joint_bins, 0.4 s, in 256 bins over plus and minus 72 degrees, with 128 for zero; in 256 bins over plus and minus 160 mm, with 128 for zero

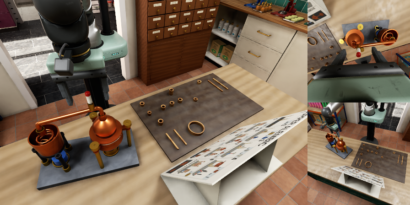R joints 10 47 -7 52 5 81 0, 687 -149 285, 0 0 -100, -27 -96 0, 80. Torso joints 582. Base. Camera 1053 -181 588, -61 39 -69, 51 86 4

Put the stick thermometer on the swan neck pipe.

128 127 128 118 128 139 129 186 128 128 128 128
